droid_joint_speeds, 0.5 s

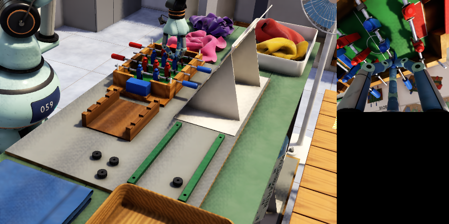R joints -48 31 96 -14 45 24, 344 385 98, 6 -2 -100, 83 56 4, 8, tips 0 -10 147, 11 6 146, -12 7 147. Torso joints 230. Base. Camera 885 -962 726, -32 79 -52, 91 41 6

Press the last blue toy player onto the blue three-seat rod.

[0.00, -0.03, 0.01, 0.00, 0.02, 0.00, 1.00, 0.000, 0.000, 0.000, 0.000, 0.000, 0.000, 0.000, 0.000, 0.000, 0.000, 0.000, 0.000, 0.000]
